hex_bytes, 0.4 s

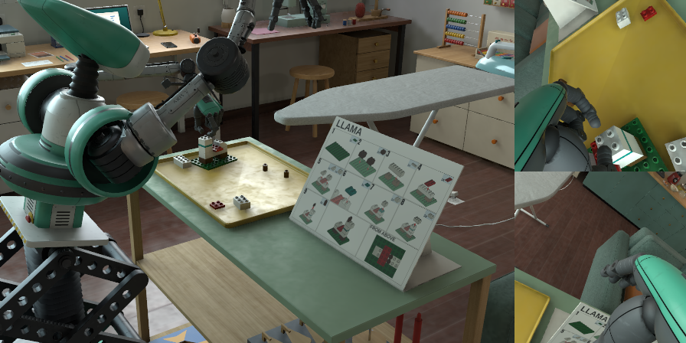R 87 272 1612, -1 100 0, 89 1 47, 96, tips 15 -12 123, 21 106 124, 4 106 125, -13 107 122, -28 104 102. L -161 673 1911, -1 100 1, -70 -1 71, 13, tips 18 -27 107, 18 -65 108, 7 -44 65, -10 -42 58, -22 -41 52. Base. Camera 1536, 0 38 92, 100 0 0

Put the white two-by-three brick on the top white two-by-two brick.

80080080080080080000080080080080080080080080080080080080080080080094550281A8127FA4D8DB58008017F28008008007F380884380180682980881B844800800800
